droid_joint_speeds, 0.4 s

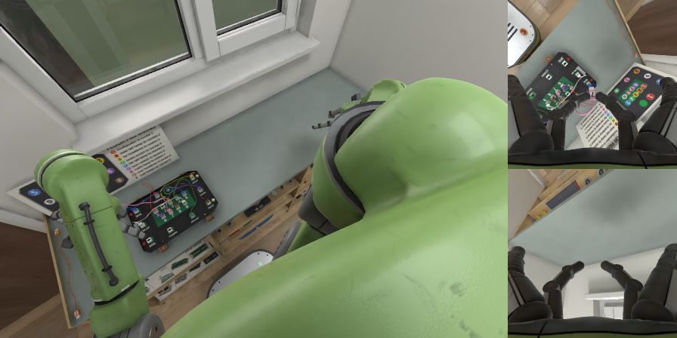R joints 70 -22 77 61 56 -113 -89, 323 -622 208, 44 -24 -87, 48 88 0, 126, tips 18 -98 131, 18 104 128, -18 21 146, -18 -22 147. L joints -17 -42 95 70 44 -158 -62, 433 186 258, 19 33 -93, 67 65 36, 126, tips 18 98 131, 18 -104 128, -18 -10 145, -18 13 147. Torso joints 702. Base. Camera 84 -41 791, 39 -29 -87, -60 -80 0

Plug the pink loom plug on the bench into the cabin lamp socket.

[0.00, 0.00, 0.00, 0.00, 0.00, 0.00, 0.00, 0.00, 0.000, 0.000, 0.000, 0.000, 0.000, 0.000, 0.000, 0.000, 0.000, 0.000, 0.000, 0.000, -0.11, -0.56, -0.40, 1.02, -0.26, 0.76, 0.49, 0.00, 0.000, 0.000, 0.000, 0.000, 0.000, 0.000, 0.000, 0.000, 0.000, 0.000, 0.000, 0.000, 0.001, 0.000, 0.000, 0.000]
